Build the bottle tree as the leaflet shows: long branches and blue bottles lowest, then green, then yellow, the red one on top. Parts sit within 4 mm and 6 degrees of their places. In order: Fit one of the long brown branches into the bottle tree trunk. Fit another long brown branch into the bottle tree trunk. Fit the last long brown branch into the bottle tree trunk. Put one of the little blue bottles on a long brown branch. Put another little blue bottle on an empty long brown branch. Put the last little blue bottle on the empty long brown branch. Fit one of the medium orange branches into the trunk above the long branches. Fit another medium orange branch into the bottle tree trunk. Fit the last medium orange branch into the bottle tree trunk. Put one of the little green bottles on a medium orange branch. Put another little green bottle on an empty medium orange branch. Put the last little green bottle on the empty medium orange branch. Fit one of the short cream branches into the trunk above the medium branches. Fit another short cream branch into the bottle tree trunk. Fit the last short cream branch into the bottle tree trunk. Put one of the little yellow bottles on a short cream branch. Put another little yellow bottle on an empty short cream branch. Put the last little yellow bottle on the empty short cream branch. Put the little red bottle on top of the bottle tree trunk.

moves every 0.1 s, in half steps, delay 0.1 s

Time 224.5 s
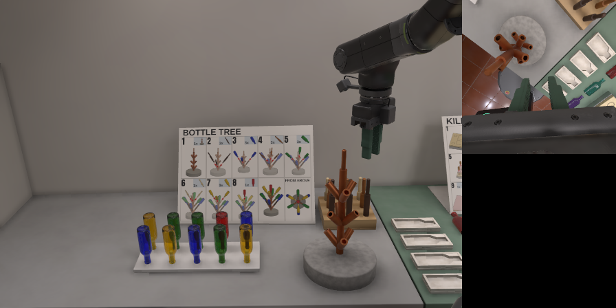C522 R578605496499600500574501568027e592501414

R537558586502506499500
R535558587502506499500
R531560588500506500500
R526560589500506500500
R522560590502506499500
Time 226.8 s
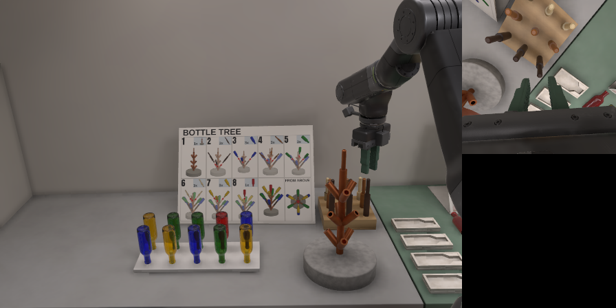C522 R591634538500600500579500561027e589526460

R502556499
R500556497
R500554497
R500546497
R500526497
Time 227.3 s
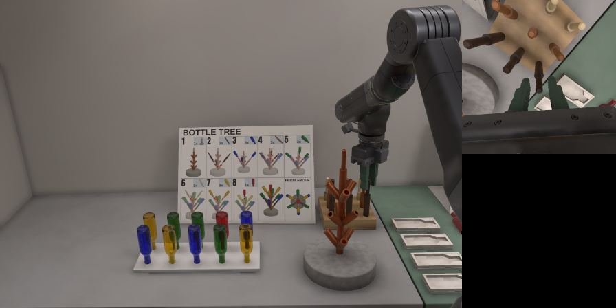C522 R592647539500600500579500562027e588532466

R500508497501500502500
hold
R500498497500500500473
hold
hold
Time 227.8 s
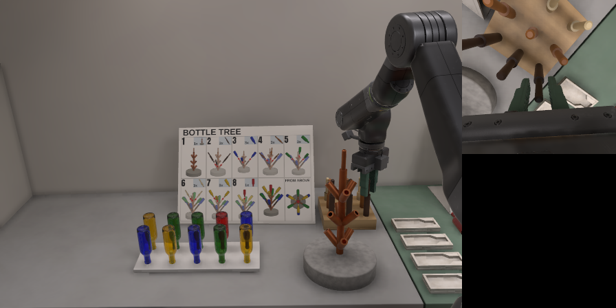C522 R592652539500600500579500562027e588534467

hold
hold
hold
R500494497
R500476497
R500458497
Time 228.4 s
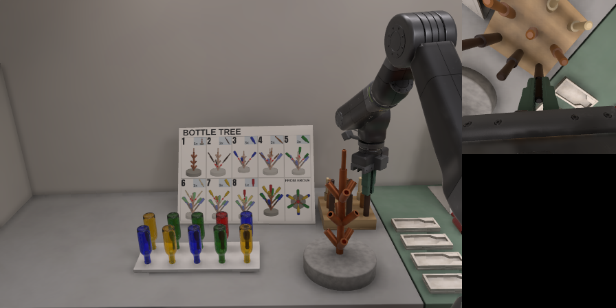C522 R592652539500600500579500562009e588534467

R500448497
R500450497
R499468498
hold
hold
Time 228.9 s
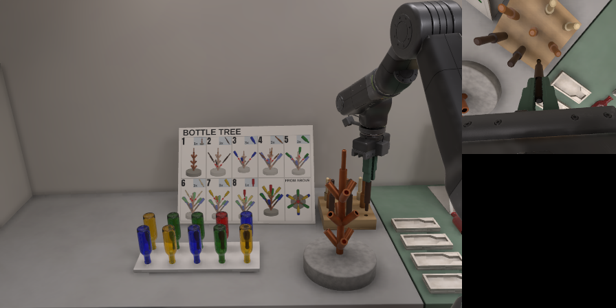C522 R592641539500600500579500562009e589529462

hold
R497484487498500504500
R496472475494502512500
R494468464489502519500
R491472456485502527500
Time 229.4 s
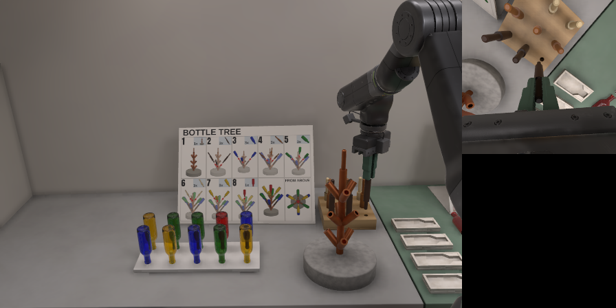C522 R591638536496600498579504561009e590527461

R492474451482500529500
R492476448481500530500
R492478445481502530500
R492482445482502532500
R492484445482502532500
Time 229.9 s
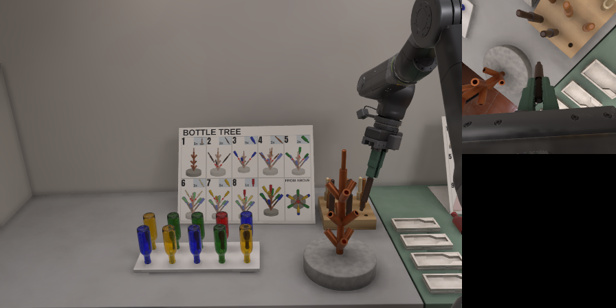C522 R589632524471594483575533557009e597524458

R494486444481502530500
R495488445482500529500
R495490448484500528500
R497494454488500520500
R496498460491500512500
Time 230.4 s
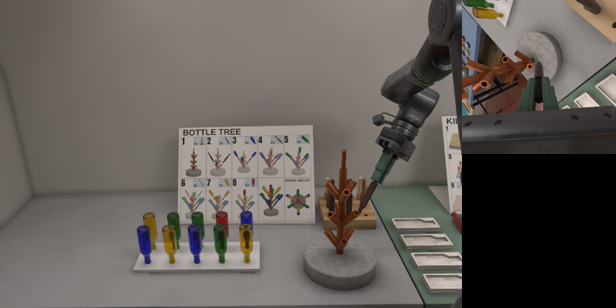C522 R587629510446579469562561549009e604523457

R497498474497500505500
hold
R500500497
R502500499500500500500
R499500498500500500504
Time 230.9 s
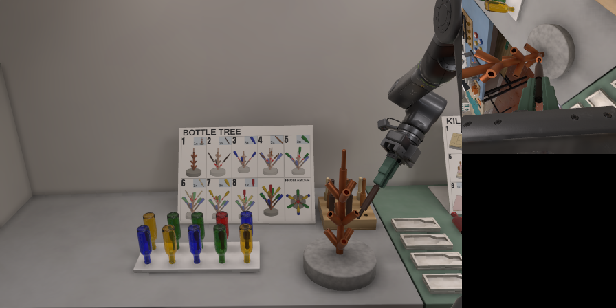C522 R587629505442574467559567546009e605522456

R492510493
R484520490
R482524486
R482522486
R486518488
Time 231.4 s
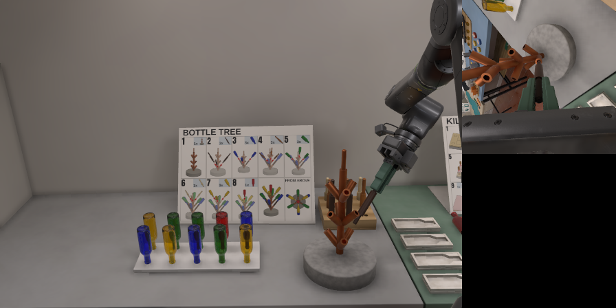C522 R584633503442574466559567546010e604523457

R487516490
R484518490
R480524488
R483520488
R488514491
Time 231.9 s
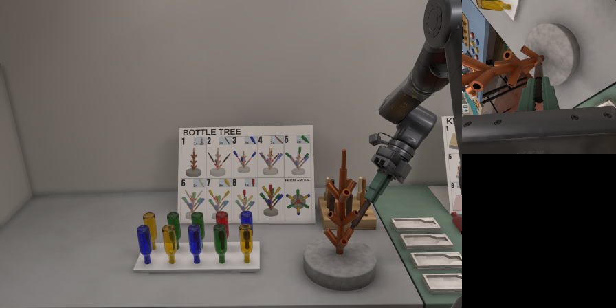C522 R580638501442574466559567546010e602525459

hold
R496502495
hold
hold
R499498498
hold
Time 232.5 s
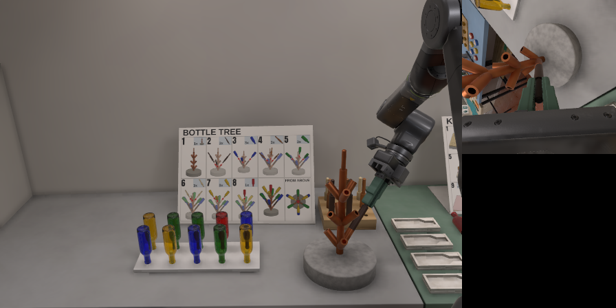C522 R579640500442574467559567546010e601525459

hold
R500500497
R500500497500500500518
hold
hold
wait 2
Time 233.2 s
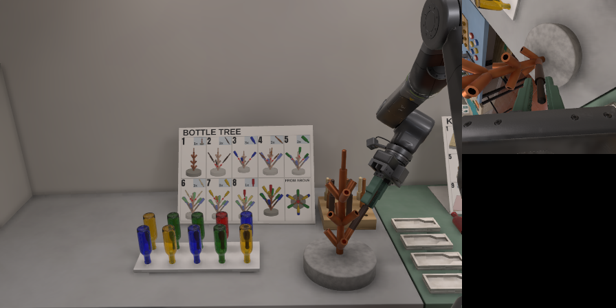C522 R579640500442574466559567546028e601525460

R510486503
R522470508
R532458515
R538450519
R528458523503500498500
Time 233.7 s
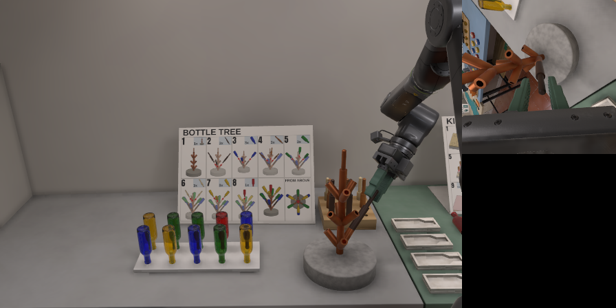C522 R583635502442574466559567546028e603524458

R512474529508500494500
R497488535514502489500
R492496542522502483500
R492500545527504479500
R491502547528504478500
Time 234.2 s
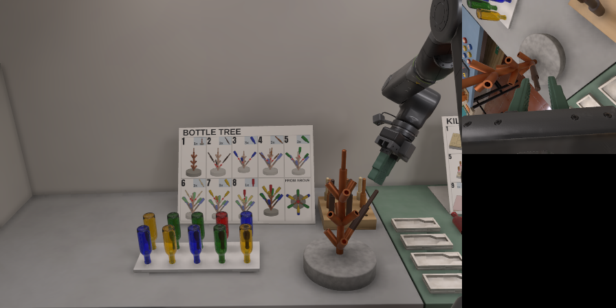C522 R586629511448582475564557552028e603521455

R491502547528504478500
R490504549527504476500
R490506546527504476500
R491508547527502476500
R493510546527502476500
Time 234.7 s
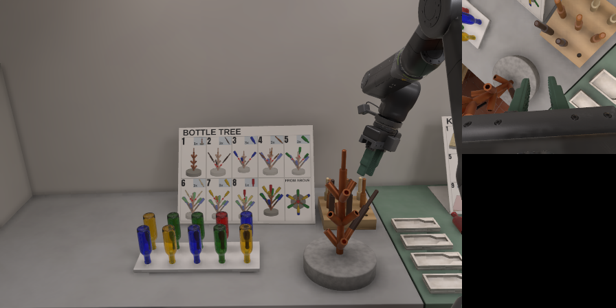C522 R584630524464593496574531559028e596519451

R492514545526504477500
R493516536522502483500
R494518528516502488500
R495512517509502493500
hold
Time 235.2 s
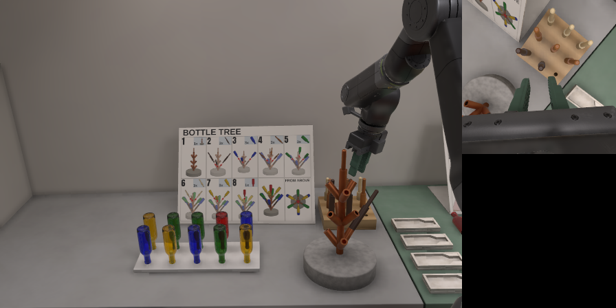C522 R581634536483597518579502561028e590520452

hold
R500498497
hold
hold
R502500499
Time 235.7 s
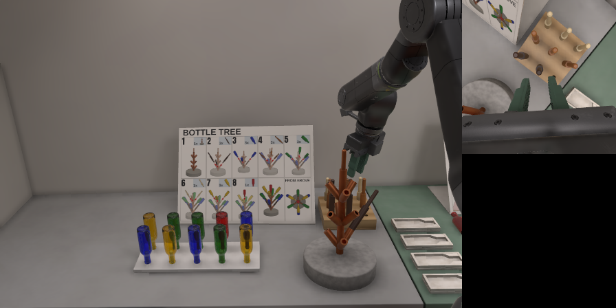C522 R581635537485597520579500561028e589520452

hold
hold
hold
R497516500
R494536502501500502500
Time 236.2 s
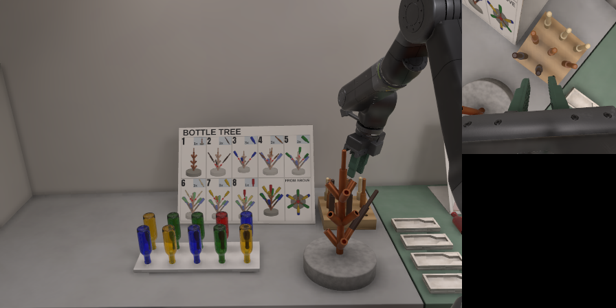C522 R581636537485597520579500561028e589521453

R491550507
R492552509
R492548509
R492540506
R496522501
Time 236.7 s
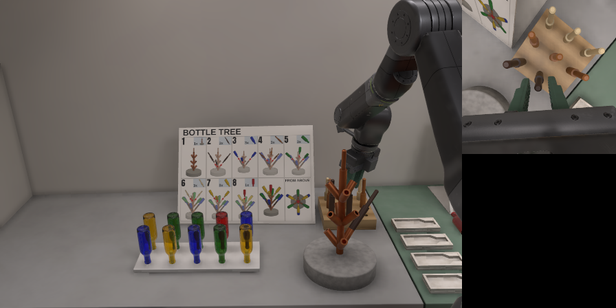C522 R579648540484597520579500561028e587527460

R499506498
hold
R500498497500500500472
hold
hold
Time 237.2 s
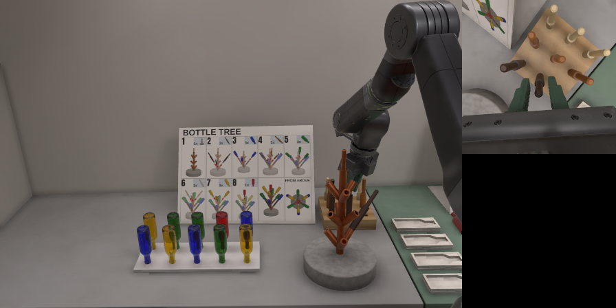C522 R578651540484597520579500561026e586529462

hold
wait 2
R500494497
R500478497
R500458497
R500448497
